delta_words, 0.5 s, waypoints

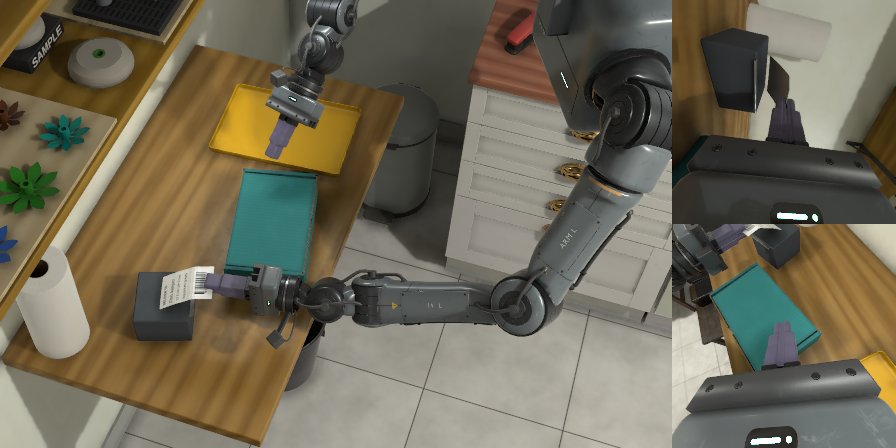R -102 1475 1314, -43 64 -63, -83 0 56, 0. L -201 1507 1031, -99 1 17, -1 -100 0, 0. Base. Camera 1620, 1 79 61, 100 -1 0

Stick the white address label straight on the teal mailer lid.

R left 1 tipaway 0 L right 60 up 27 away 74 cw 3 tipright 3 close 1 B500500500
